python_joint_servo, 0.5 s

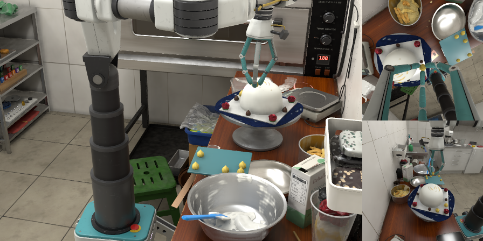R joints 93 34 -92 91 -87 92 32, 516 -85 1055, -3 -2 -100, -90 -43 4, 17, tips 0 -15 199, 13 8 199, -12 7 199. Torso joints 445. Base. Camera 475 -1476 1628, -12 88 -46, 99 13 -1
arm.servo_j([1.621, 0.594, -1.602, 1.595, -1.525, 1.601, 0.560])
arm.gripper.move(0.017)
arm.move_thumb(0.000, -0.015, 0.199)
arm.move_index(0.013, 0.008, 0.199)
arm.move_middle(-0.012, 0.007, 0.199)
torso.move(0.445)
base.move(0.000, 0.000, 0.000)

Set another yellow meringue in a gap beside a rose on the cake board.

arm.servo_j([1.633, 0.212, -1.590, 1.103, -1.515, 1.645, 0.242])
arm.gripper.move(0.002)
arm.move_thumb(0.000, -0.013, 0.199)
arm.move_index(0.010, 0.005, 0.198)
arm.move_middle(-0.008, 0.005, 0.198)
